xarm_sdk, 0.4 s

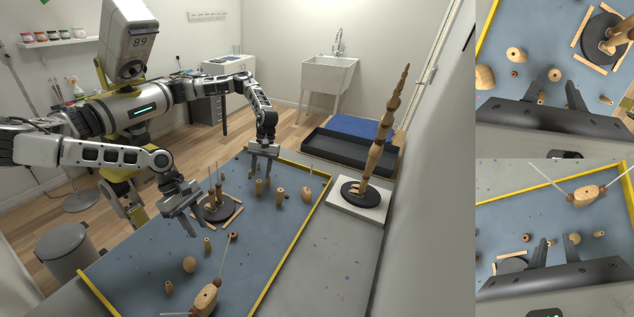R 529 -180 142, 50 0 -87, 0 -100 0, 30. L 526 161 110, 8 -33 -94, -97 -26 0, 44. Base. Camera 867 -454 643, -49 68 -55, 82 58 -2
right.set_servo_cartesian([529.4, -180.3, 142.3, -179.8, -29.8, -0.1])
right.set_gripper_position(232)
left.set_servo_cartesian([525.6, 161.4, 109.6, 179.9, -19.9, -75.2])
left.set_gripper_position(341)
base.move(0.0, 0.0, 0.0)

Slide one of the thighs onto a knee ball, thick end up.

right.set_servo_cartesian([528.9, -179.7, 142.5, -179.8, -29.9, -0.2])
left.set_servo_cartesian([527.3, 156.8, 97.7, 179.8, -19.9, -75.2])
base.move(0.2, 0.0, 0.0)
